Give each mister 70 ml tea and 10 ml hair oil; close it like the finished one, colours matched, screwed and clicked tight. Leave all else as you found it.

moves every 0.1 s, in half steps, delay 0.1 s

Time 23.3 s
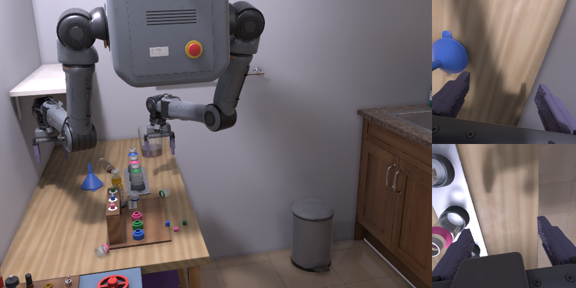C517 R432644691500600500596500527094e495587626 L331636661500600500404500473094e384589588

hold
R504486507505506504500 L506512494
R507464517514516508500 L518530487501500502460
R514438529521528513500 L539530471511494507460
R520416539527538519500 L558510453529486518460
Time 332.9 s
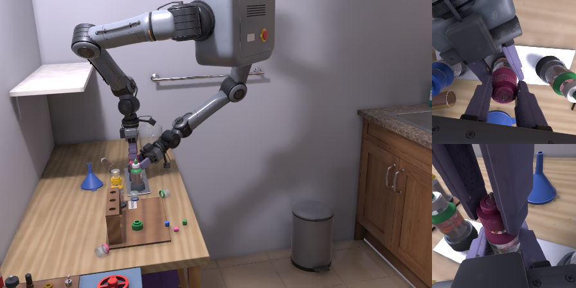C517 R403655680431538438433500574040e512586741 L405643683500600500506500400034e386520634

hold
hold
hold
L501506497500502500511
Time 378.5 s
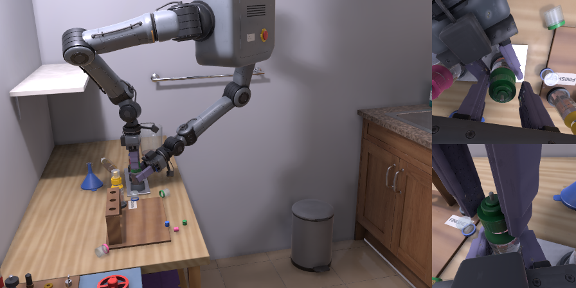C517 R409655656431537438433500574040e515589729 L411643658500600500519500402045e386524609

L500500500500410500500
L500500500500398500500
L498500501500392500500e506516483
L498500501498390501500
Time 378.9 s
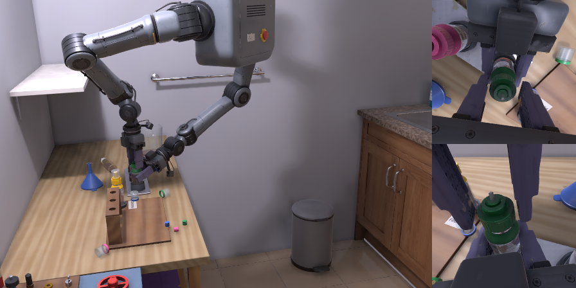C517 R409655656431537438433500574040e515589729 L411643659501600500572500431045e387527605

L500500500498390501500
L502500499500388500500
L500500500500388500500e507514484
L501500502500388500500
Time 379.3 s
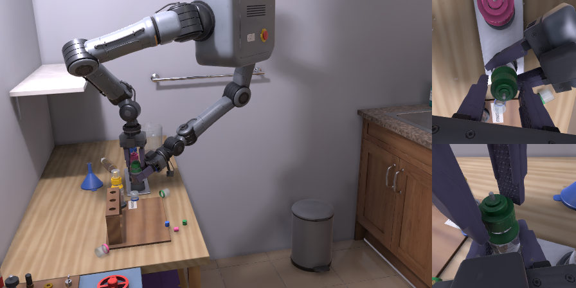C517 R409655656431538438433500574040e515589729 L411643658501600500598499519045e389532601

L501500502500390500500
L499500498498390501500
L498500501498388501500e507514492
L501500502500388500500
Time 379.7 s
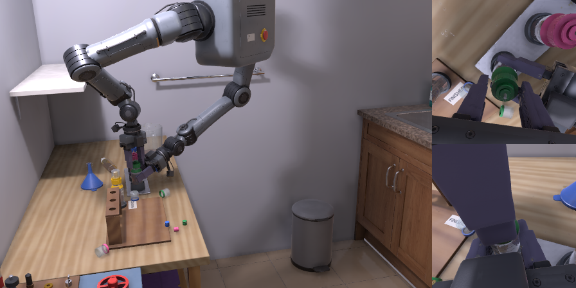C517 R409655656431538438433500574040e515589729 L411643658500600500560500580045e390535598

L500500500500388500500
L500500500498390501500e507514492
L500500500500392500500
L500500500500400500500
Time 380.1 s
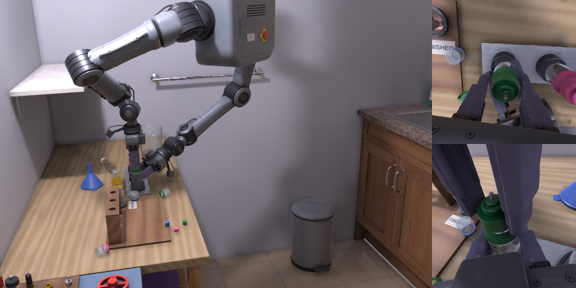C517 R409655656431537438433500574040e515589728 L411643659500600500469500595045e393539595

L499500498498412501500
L501500502500428500500e502506499
L501502502500450500460
L500500500500476500460
